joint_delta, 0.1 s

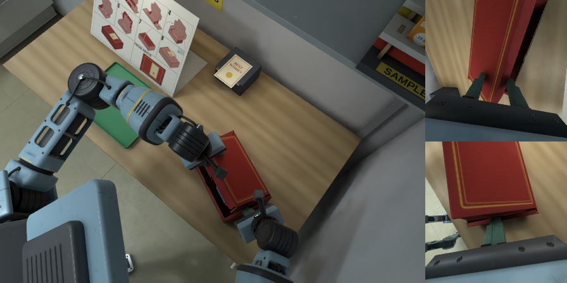R joints 132 6 -101 57 126 -68 -53, 614 55 76, -5 48 -88, 99 13 2, 0. L joints 136 44 -88 102 86 -92 -25, 569 225 131, 31 5 -95, -94 -12 -31, 47. Torso joints 337. Base. Camera 450 -45 1003, 15 34 -93, 94 -34 3

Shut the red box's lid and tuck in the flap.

R492494494493497500499500 L487538469608395555576497 T501 B500500500
